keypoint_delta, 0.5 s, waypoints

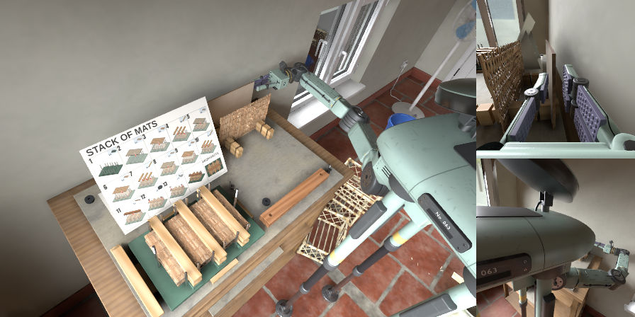R 167 740 1066, -83 0 -56, -56 0 83, 21. Base. Camera 891, 8 76 65, 99 -11 0

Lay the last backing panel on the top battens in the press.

R466501491522499479514499473 B500500500
